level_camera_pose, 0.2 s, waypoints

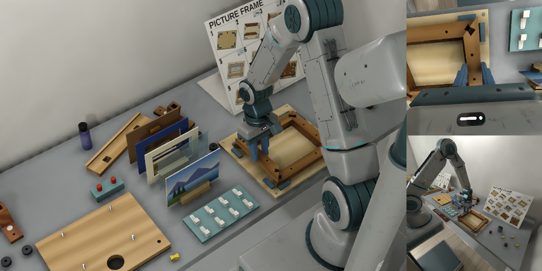R 159 1167 1017, 11 98 -14, -80 1 -60, 28. Base. Camera 1224, 0 73 68, 100 0 0
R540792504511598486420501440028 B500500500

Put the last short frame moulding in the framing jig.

R539796504510599487420500440000
